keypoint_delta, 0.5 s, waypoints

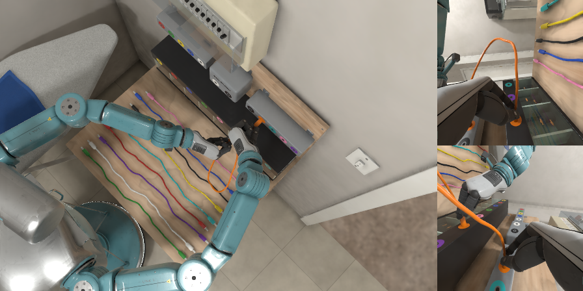R 102 1218 352, 49 61 62, -73 -9 68, 0, tips 15 36 125, 17 52 126, 6 44 69. L 29 1355 342, 68 59 44, -65 20 73, 0, tips 15 -38 125, 16 -55 126, 6 -44 70. Base. Camera 1486, 0 97 24, 100 0 0

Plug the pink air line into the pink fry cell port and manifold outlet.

R496494491505501494494500504t500494500i498511500m500500505 L489491492495501504504499493t499507500i499492499m500500503 B500500500
